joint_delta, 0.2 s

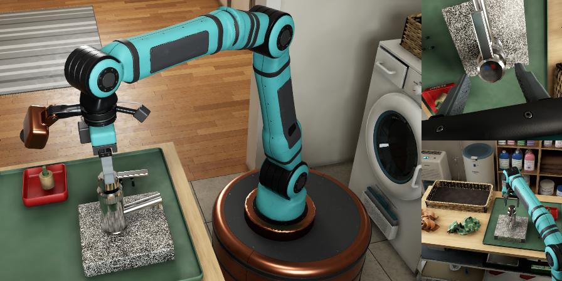R joints -14 11 75 0 94 33, 747 174 1069, 0 0 -100, 32 95 0, 66. Camera 1025 987 1712, -46 -69 -57, -83 55 1

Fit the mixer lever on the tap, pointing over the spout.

R492493456500552508500
